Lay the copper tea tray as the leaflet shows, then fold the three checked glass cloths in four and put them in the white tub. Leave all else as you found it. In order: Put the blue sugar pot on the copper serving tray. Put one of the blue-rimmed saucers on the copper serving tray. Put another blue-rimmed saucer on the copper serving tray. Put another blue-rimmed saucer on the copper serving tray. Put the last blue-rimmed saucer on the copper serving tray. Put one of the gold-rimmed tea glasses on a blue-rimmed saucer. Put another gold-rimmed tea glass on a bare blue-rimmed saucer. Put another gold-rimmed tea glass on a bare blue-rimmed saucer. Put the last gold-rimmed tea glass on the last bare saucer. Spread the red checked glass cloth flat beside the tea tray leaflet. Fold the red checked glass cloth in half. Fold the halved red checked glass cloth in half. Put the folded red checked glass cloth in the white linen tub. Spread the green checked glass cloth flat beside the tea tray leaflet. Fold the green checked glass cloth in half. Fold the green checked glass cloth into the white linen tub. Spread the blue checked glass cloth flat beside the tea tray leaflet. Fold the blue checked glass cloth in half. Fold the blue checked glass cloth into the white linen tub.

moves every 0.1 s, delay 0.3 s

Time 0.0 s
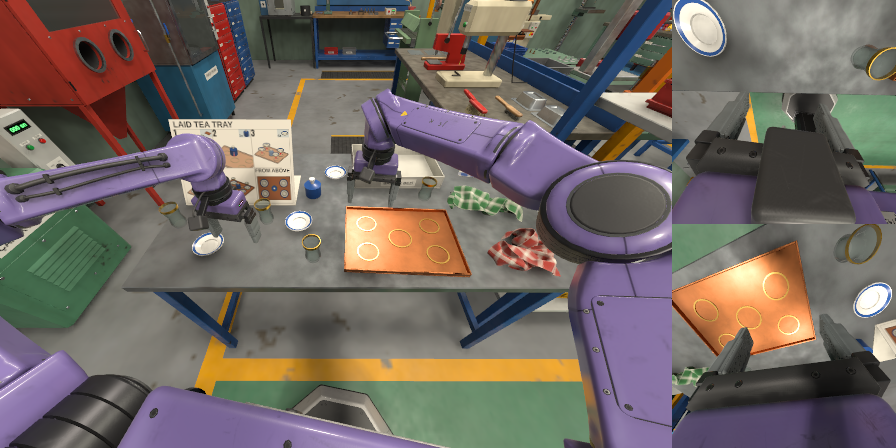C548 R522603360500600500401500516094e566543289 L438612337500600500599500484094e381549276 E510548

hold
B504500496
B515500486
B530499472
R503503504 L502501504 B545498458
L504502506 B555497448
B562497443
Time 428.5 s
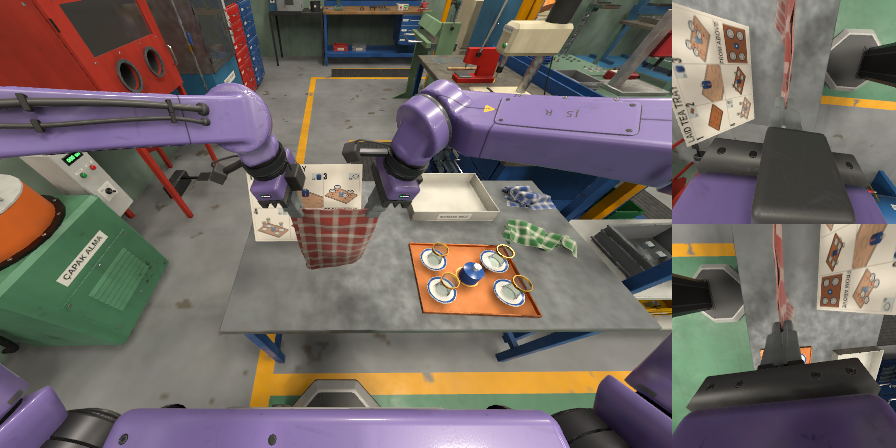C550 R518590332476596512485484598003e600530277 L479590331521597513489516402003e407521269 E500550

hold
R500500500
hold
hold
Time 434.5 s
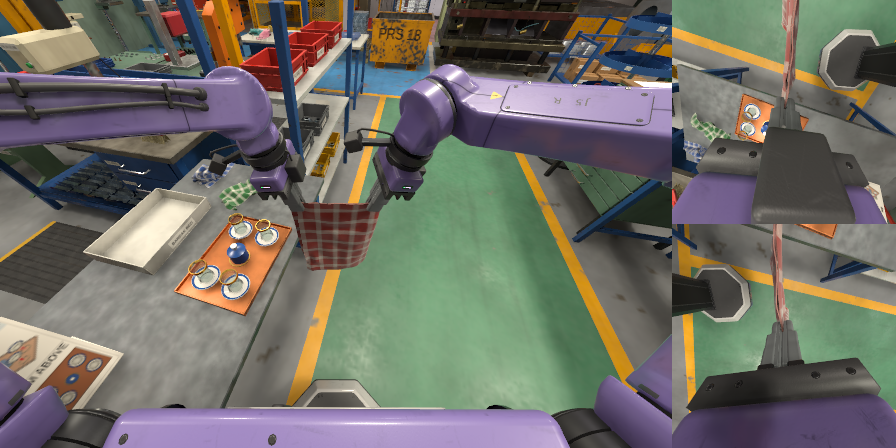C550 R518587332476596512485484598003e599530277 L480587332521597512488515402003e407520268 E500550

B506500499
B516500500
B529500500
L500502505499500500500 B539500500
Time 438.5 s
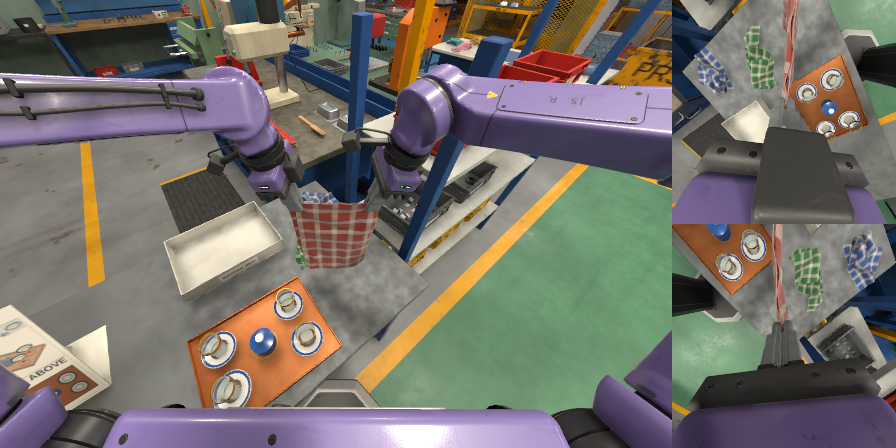C550 R517587332475596511484485598003e600530272 L479587332521597512489515402003e408520269 E500550

R500499499 B529503580
B528502575
B526502570
L501499499 B524502566
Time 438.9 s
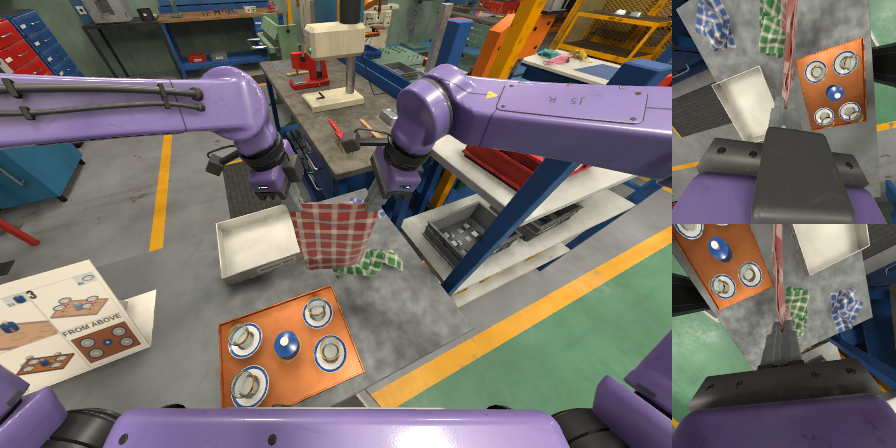C550 R517587332476596511484485598003e600530273 L479587332521597512489515402003e408520269 E500550

B522502561
B519502554
B517501546
L501500499 B514501540
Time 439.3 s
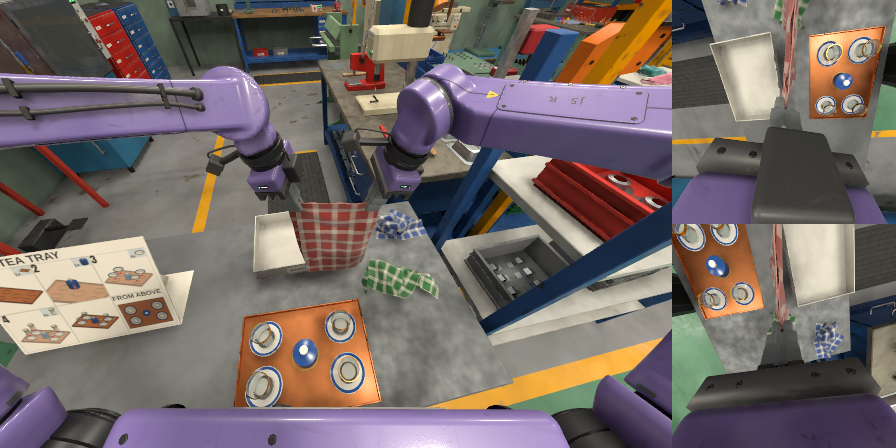C550 R517587332475596511484485598003e600530273 L479587332521597512489515402003e408520269 E500550

R502499498 B512501532
R502500499 B508501525
B505501516
R502500499 L502499499 B502501509
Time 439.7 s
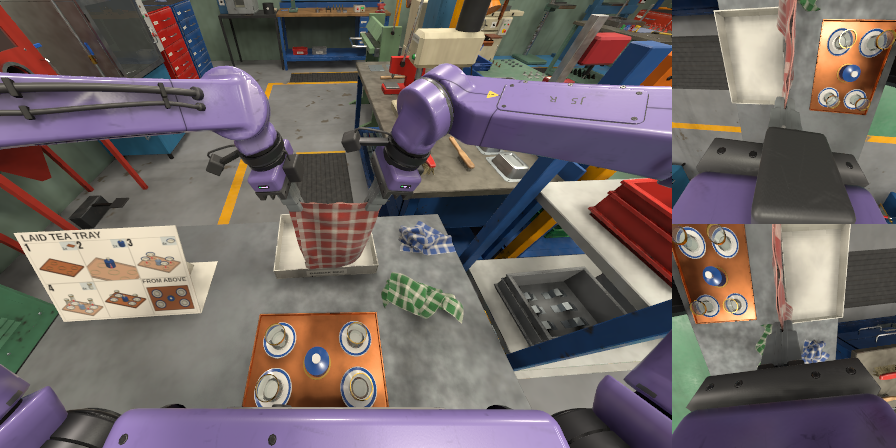C550 R518587332476596511484485598003e600530275 L479587332521597512489515402003e408520269 E500550

hold
R502499499500501500500
hold
R500500500
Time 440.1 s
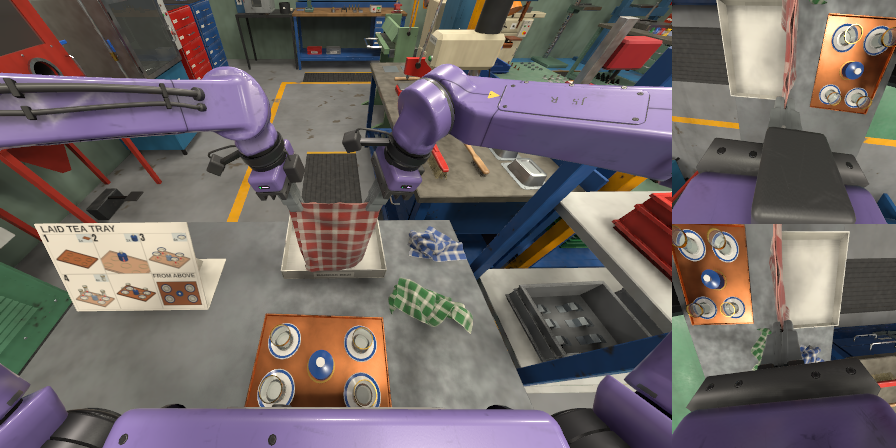C550 R518587332476596511484485598003e599530277 L479587332521597512489515402003e407520268 E500550

hold
hold
hold
hold
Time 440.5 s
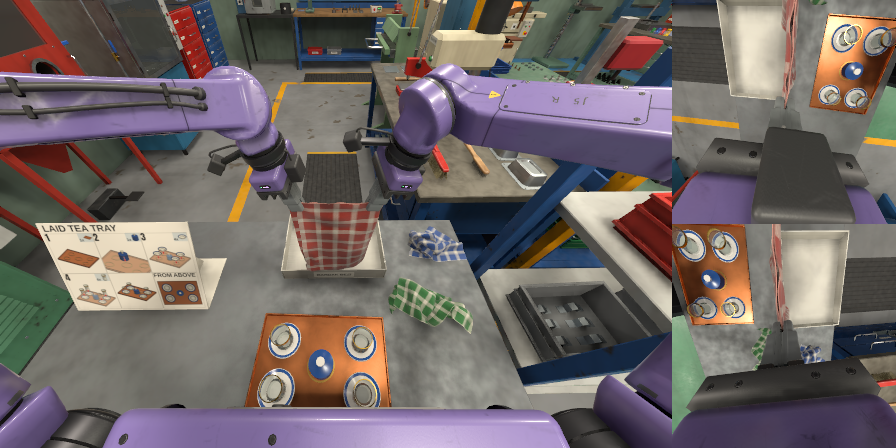C550 R518587332476596511485485598003e599530277 L479587332521597512489515402003e407520268 E500550

B500500500
hold
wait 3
R500501504501500500500 L500501504501500500500
R500503510502500500500 L500503510502500500500
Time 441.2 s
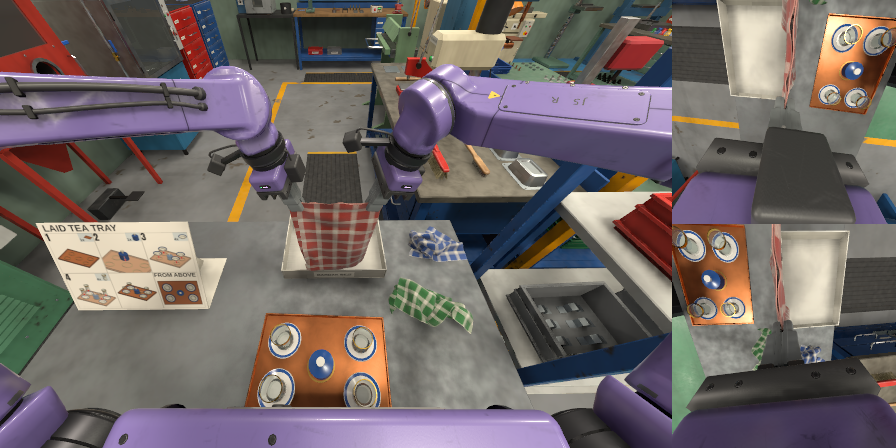C550 R518587332476596511485485598003e599530277 L479587332521597512489515402003e408520268 E500550

R500506521504500500500 L500506521504500500500
R500509531505500500500 L500509531505500500500
R500512542507500500500 L499512542507499500500
R500514550508499500500 L499515550509499500500
R499516555510499500500 L499516555510499500500
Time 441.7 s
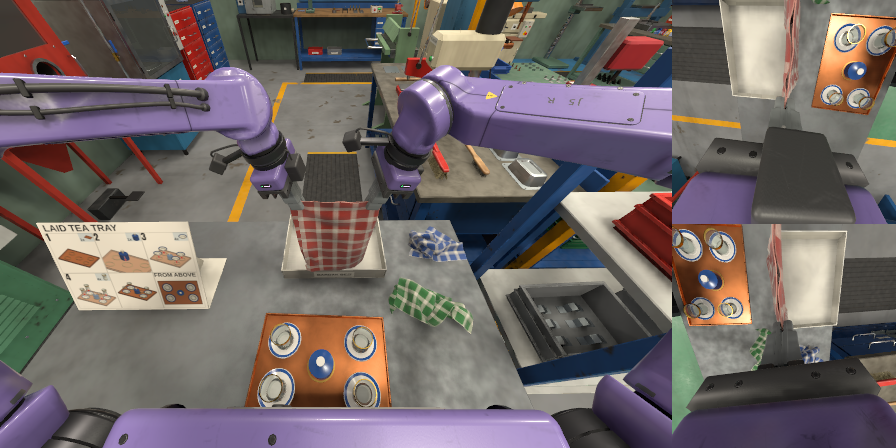C550 R518588335476596513485483597003e599530278 L479588334521597514489516402003e408521270 E500550

R499517557510499500500 L499516557510500500500
R499517557511500500500 L499517556510500500500
R500517555510500500500 L499517555510500500500e513517526
R500518551510500500500 L499518551510499500500e512518524
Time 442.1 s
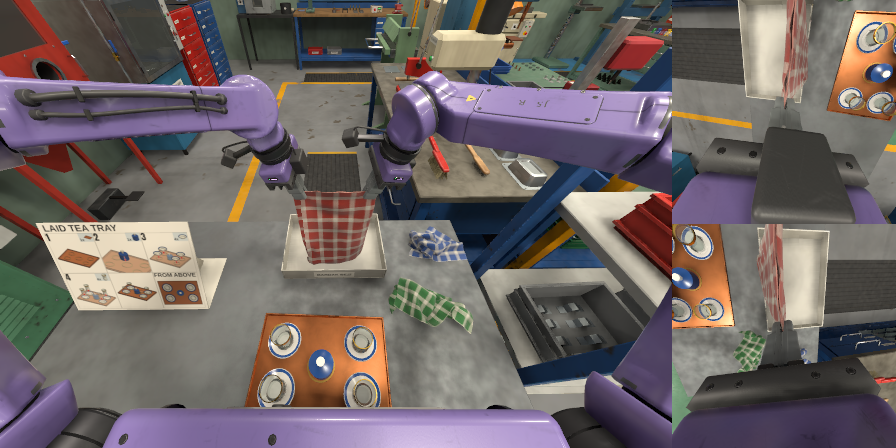C550 R518592348476595520485476596003e595532283 L479592347520596521489523403003e412523276 E500550

R500519547510500500500 L499519547510499500500
R500520543510500500500 L500520543510500500500
R500520540509500500500 L500520540510500500500
R500520538509500500500 L500520538509500500500
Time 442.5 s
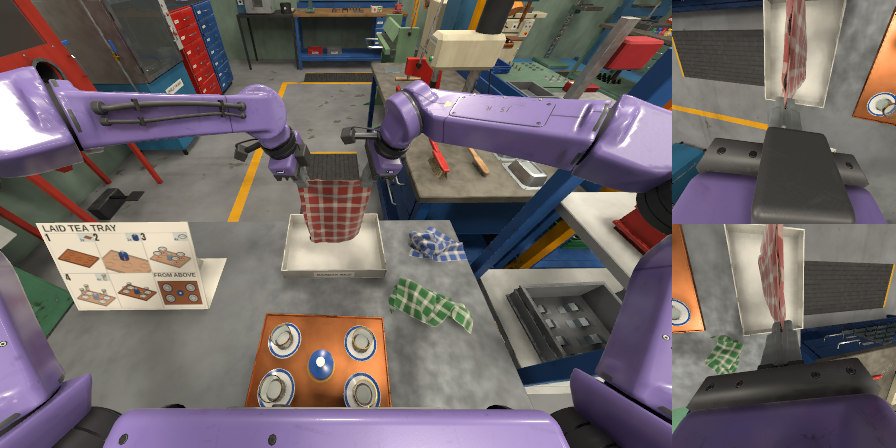C550 R517597364476593529485467593003e590537289 L479597364520593530489532406003e416528284 E500550

R500521537508500500500 L500521537509500500500
R499521535508500500500 L499521535508500500500
R499520532507500500500 L499521532508500500500
R499519527506500500500 L499519527
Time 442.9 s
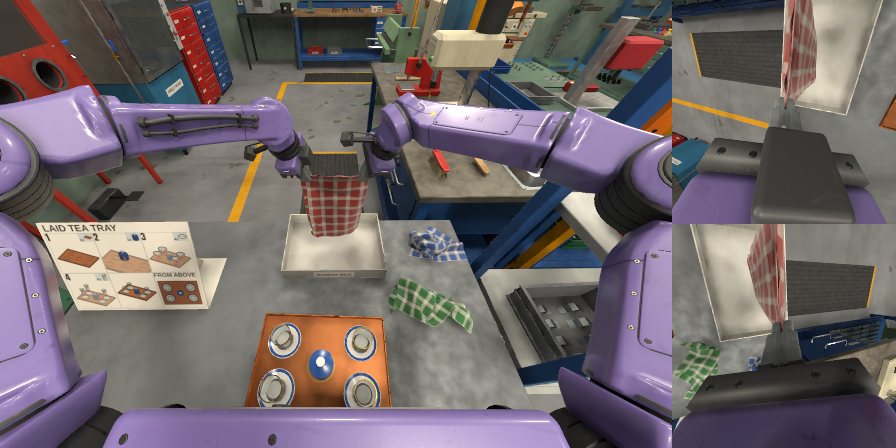C550 R517603377475590537485459590003e586542295 L479603376520590538489541409003e419533289 E500550

R500518522505500500500 L500518522505500500500
R500518516504500500500 L500517517504500500500
R500517512e494508505 L500517512
R500518508 L500517509
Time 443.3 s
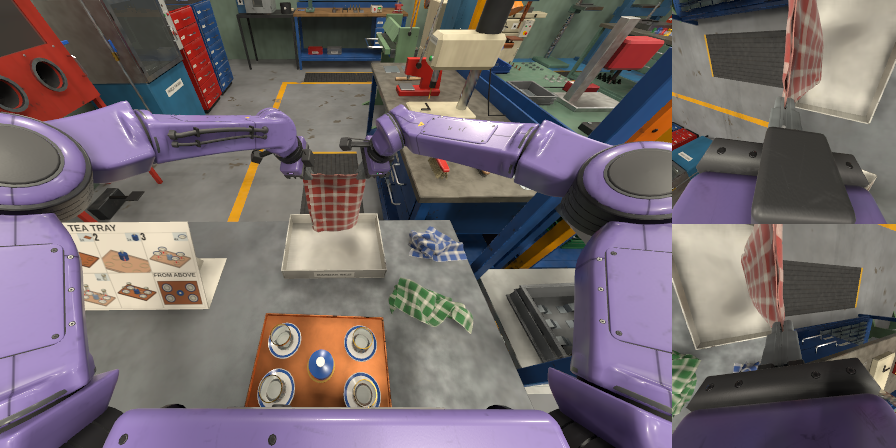C550 R517609387476587543485453587003e582547299 L478609386520587545489547412003e423538294 E500550

R500517505 L500518505
R500519502501500500500 L500518502
R500519499 L500519499501500500500
R500518494 L500518494
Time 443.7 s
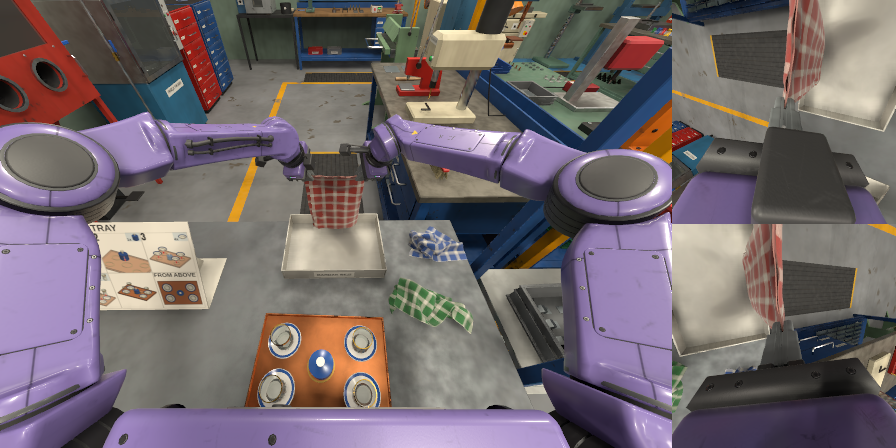C550 R517615391475585546485450585003e580550301 L478615391520586547489550414003e425541297 E500550

R500517489 L500517490500500500500
R500516483499500500500 L500515484499500500500e495497497
R500515478498500500500 L500515478498500500500
R501515473497500500500 L500515473497500500500
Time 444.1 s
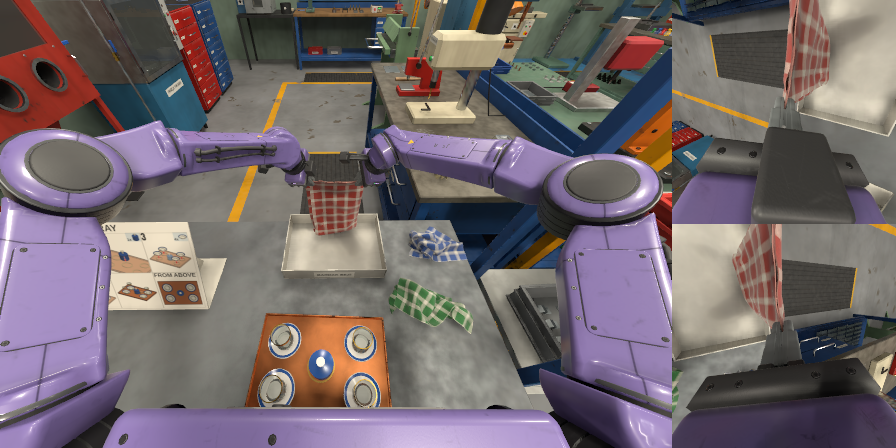C550 R517620392475585546485449585003e580552302 L478620391520586548489550414003e426543298 E500550

R501515470497500500500 L500516469497500500500
R501518466496500500500 L500518466496500500500
R501521464496500500500 L500521464496500500500
R500524463496500500500 L500524462496500500500
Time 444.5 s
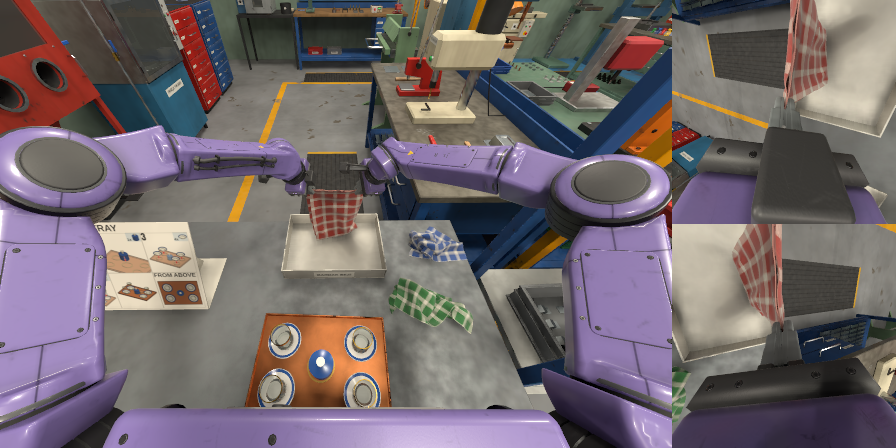C550 R517625386475586545485451586003e583552301 L478625386520586546489549414003e425542297 E500550

R500526462496500500500 L500527462496500500500
R500527461495500500500 L500527461496500500500
R500528461495500500500 L501528461495500500500
R501528461495500500500e504498497 L501527461495500500500
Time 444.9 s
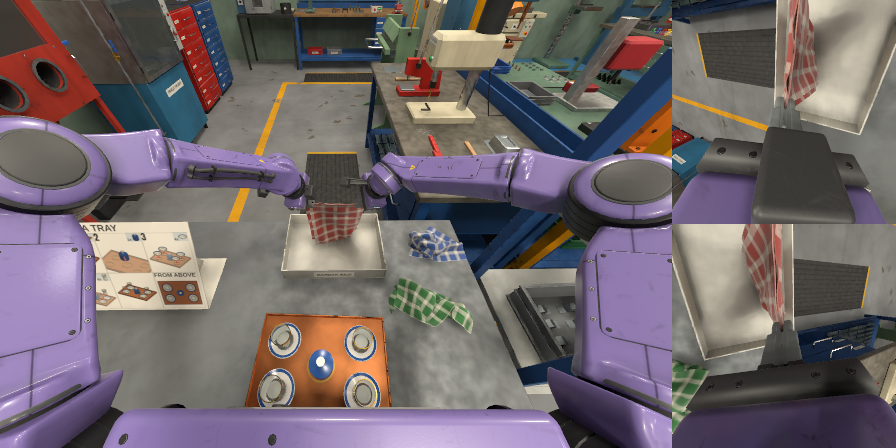C550 R517631376475587542485454587003e586550299 L478631375520588543489546412003e424538295 E500550

R501528461495500500500 L500528461495500500500
R501527461495500500500 L500528461495500500500
R500527462495500500500 L500527462495500500500
R500525464496500500500 L500526464
